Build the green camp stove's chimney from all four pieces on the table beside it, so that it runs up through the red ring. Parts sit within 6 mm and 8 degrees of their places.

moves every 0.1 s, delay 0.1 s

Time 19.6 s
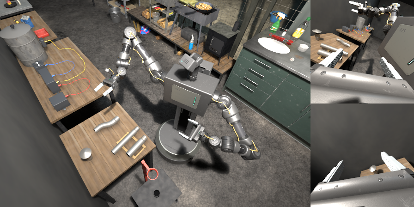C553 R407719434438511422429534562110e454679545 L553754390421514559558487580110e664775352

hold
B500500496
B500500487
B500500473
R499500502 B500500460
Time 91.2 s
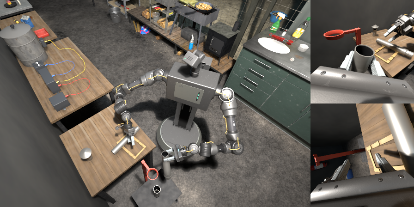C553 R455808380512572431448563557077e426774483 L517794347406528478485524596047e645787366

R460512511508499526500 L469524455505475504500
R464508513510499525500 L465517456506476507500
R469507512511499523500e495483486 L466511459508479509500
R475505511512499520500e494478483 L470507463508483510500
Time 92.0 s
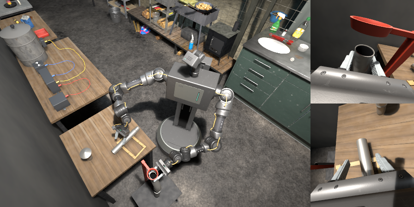C553 R431814388470581451423510563077e423762475 L497806316424521439438501578047e612799377

L499499500
hold
R500499500
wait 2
L500498500
hold
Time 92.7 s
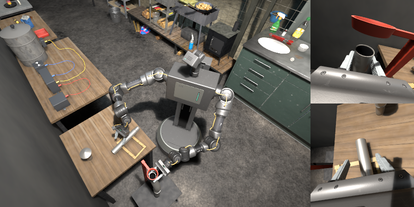C553 R431815388469582451423509563077e423762474 L497806316424521439437500578047e611799378

hold
hold
L500501500
L501503499
L501505500
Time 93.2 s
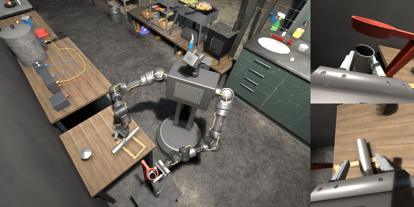C553 R431815388469582451423509563077e423762474 L497806316424521439437500578047e611799377

L501505500
L501505500500499500500
L500506500
L500506500
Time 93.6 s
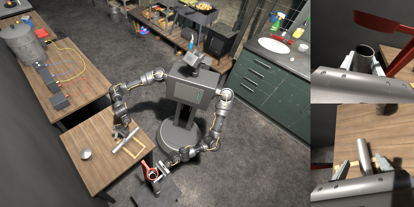C553 R431815388469582451423509563077e423762474 L497808316424521438437500577047e611799378

L500506500
L500505500
L500505501
L501505500
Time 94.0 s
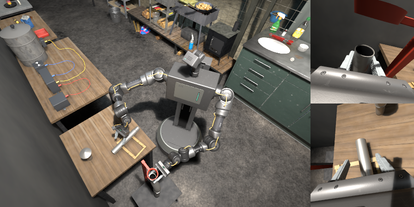C553 R431815388469582451423509563077e423762474 L497811316424521438437500577047e611800379

L501506500
L500505500
L500505501
L500505501
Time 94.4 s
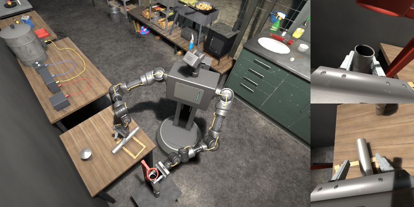C553 R431815388469582451423509563077e423762474 L497814316424521438437500577047e611801379

L500505500
L500505500
L500506500
L500506500
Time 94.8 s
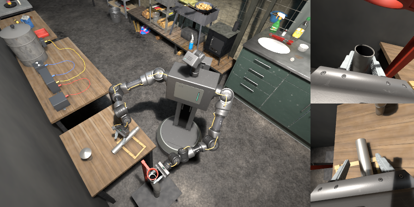C553 R431815388469582451423509563077e423762474 L497816316424521438437500577047e610801380

L501505500
L501505500
L501505500
L500505500
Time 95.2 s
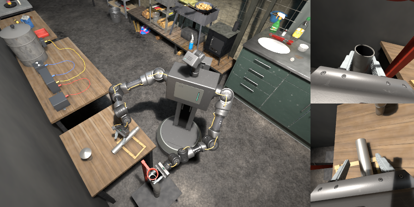C553 R431815388469582451423509563077e423762474 L497819316424521438437500577047e610802381

L500505500
hold
hold
hold
L501502500500500500523
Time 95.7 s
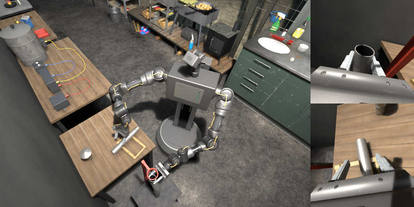C553 R431814388469582451423509563077e423762474 L497820316424521438437500577047e609802381

hold
hold
hold
hold
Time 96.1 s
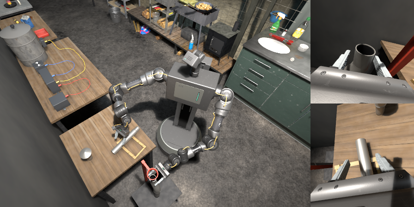C553 R431815388469582451423509563077e423762474 L497820316424521438437500577070e609802381

hold
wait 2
L504499503
L508497507
L515496512
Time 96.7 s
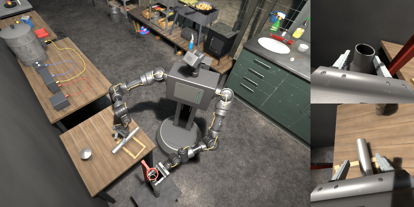C553 R431815388469582451423509563077e423762474 L498820317424521438437500577070e610802381

L521494516
L530494519
R500501500 L537495521
R499504498 L544498519
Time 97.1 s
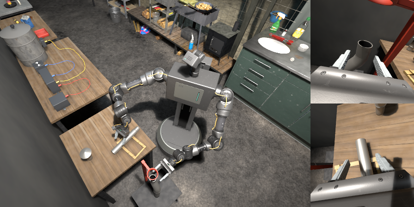C553 R431815388470582451423509563077e423762474 L508818324424521438436500577070e621806383

R497509495500500501497e500500500 L549501516500500500500
R494517491 L552504513
R491523487500500500494 L555505511
R489528485 L556506511
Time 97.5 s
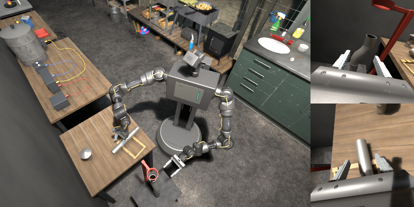C553 R430820385469582451423508563070e424763474 L529819331425521438436500577070e642808386

R489528484499500500496 L555506510
R491524486 L551506510
R493518490 L543504508
R495512493 L531503506
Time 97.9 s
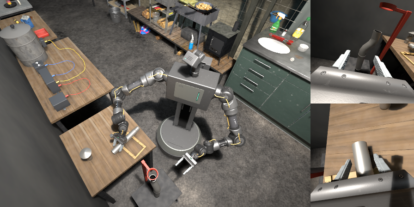C553 R425830379469582451423509564066e426768472 L551821335425521438437500577070e664805391

R497507495 L519502503
R499503498 L508501501
hold
L500500500
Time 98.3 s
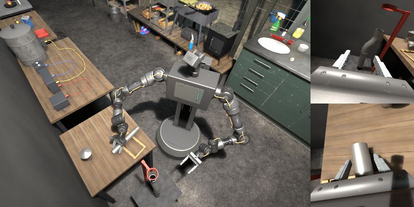C553 R424833377469581451423509563066e427770472 L558822337424521438437500577070e673803393

R500500500500500500460
R500500500500500500460
R500500500500500500460
R500499500500500500460
R500499500500500500460
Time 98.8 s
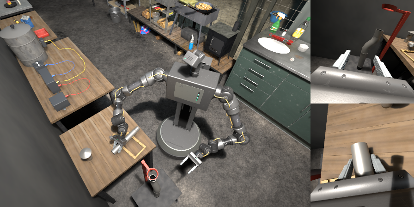C553 R424833377469581451423509563047e427770472 L558822337424521438437500577070e673803393

R500500500500500500490
R500499500500500500490
R500496500500500500490
R500491500
R500483501
R500476500
